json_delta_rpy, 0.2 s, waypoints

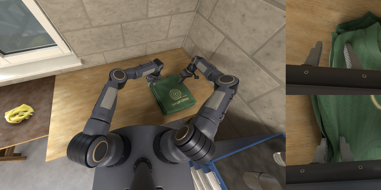R 581 -363 820, -11 29 -95, -32 89 31, 22. L 556 -100 826, -5 13 -99, 33 -93 -14, 44. Base. Head -2 61. Camera 40 -5 1577, 48 -2 -88, -4 -100 0

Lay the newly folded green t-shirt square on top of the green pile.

{"right": {"position": {"x": -0.9, "y": 1.3, "z": -0.2}, "grip": 0.18}, "left": {"position": {"x": 0.0, "y": 0.1, "z": -0.2}}, "head": {"pan": -0.1, "tilt": 0.0}}
